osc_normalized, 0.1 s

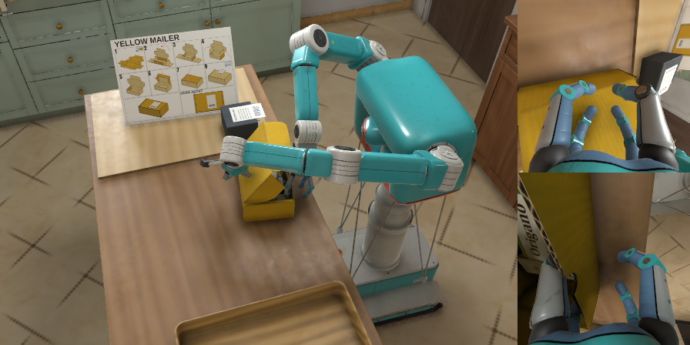R 429 94 33, 20 17 -96, -60 80 1, 56, tips 0 -34 123, 34 0 123, 0 35 123, -35 0 123. L 604 41 128, -10 -52 -85, 63 -70 34, 36, tips 0 25 123, 25 0 123, 0 -25 123, -25 0 123. Base. Camera 792 1161 1329, -15 -66 -73, -97 24 -2

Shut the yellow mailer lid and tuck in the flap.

[0.000, 0.000, 0.000, 0.000, 0.000, 0.000, 0.11, 0.000, 0.000, 0.000, 0.000, 0.000, 0.000, 0.000, 0.000, 0.000, 0.000, 0.000, 0.000, 0.000, 0.000, 0.000, 0.000, 0.000, 0.000, 0.42, 0.000, 0.000, 0.000, 0.000, 0.000, 0.000, 0.000, 0.000, 0.000, 0.000, 0.000, 0.000, 0.000, 0.000, 0.000]
